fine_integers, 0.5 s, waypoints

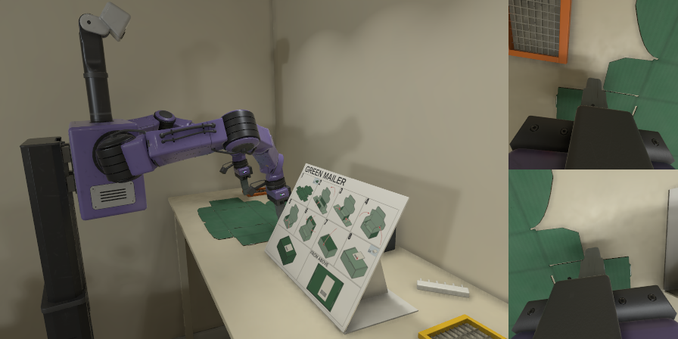R 586 -133 45, 17 -3 -99, -14 -99 0, 0. L 642 281 42, 17 -2 -99, -14 -99 0, 0. Base. Camera -21 -1144 476, 44 88 -21, 89 -45 -4
58567,-13297,4463,31056,-2201,2652,0,64249,28070,4194,31117,-2170,2619,0,0,0,0

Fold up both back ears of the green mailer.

58974,-13333,3357,31076,-2164,2781,0,64682,27964,3239,31100,-2158,2765,0,0,0,7
